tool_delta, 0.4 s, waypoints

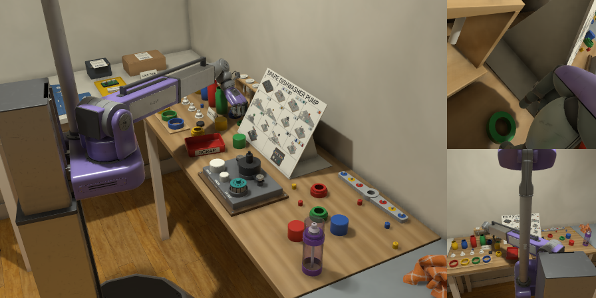R 29 977 1966, 0 100 0, 63 0 -78, 28, tips 15 15 122, 15 80 123, 6 36 87, -9 32 78, -18 32 70. Base. Camera 1856, -2 50 87, 100 5 0

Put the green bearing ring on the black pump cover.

R505500523500500488494t500503500i500494500m500500500r500500499l500500501
